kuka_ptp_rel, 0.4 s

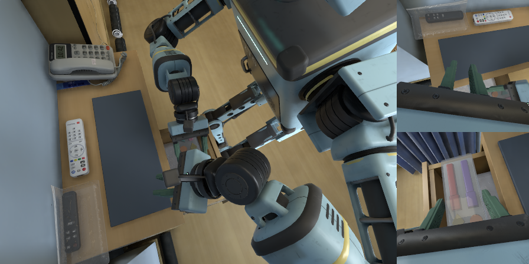R joints 82 10 -78 112 -129 62 2, 351 162 137, 1 69 -72, 100 -1 1, 73. L joints 114 76 -82 141 -120 62 47, 468 245 267, 59 -27 -76, -42 -91 0, 25. Torso joints 325. Base. Camera 478 340 721, -26 -39 -88, -94 32 14

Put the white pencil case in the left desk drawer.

R: PTP_REL {A1 -5.49, A2 0.63, A3 -3.51, A4 -6.92, A5 -3.51, A6 -7.61, A7 -5.39}
R: GRIP(67.3)
